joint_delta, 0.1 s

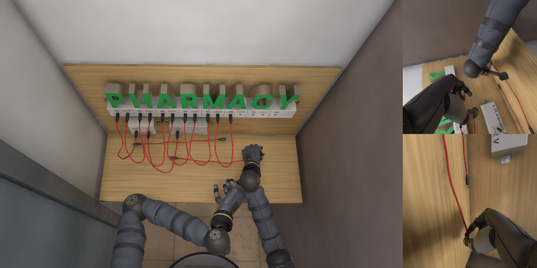R joints 22 7 -21 100 -18 -74 -20, 618 -210 38, 30 -61 -73, 90 44 0, 1, tips 14 36 124, 16 58 126, 7 45 63, -10 43 56, -22 42 51. L joints 63 6 -76 129 3 -110 1, 446 -48 231, 77 37 -52, -44 90 -1, 16, tips 15 -25 124, 15 -69 125, 7 -43 74, -10 -41 66, -22 -39 59. Torso joints 702. Base. Camera 190 21 1287, 39 1 -92, 2 -100 0

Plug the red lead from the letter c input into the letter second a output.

R500500500500500500500499t502510497i501491497m500500500r500499500l500500500 L447463423486377447556501t500500500i500499500m500500499r500500500l500500500 B500500500
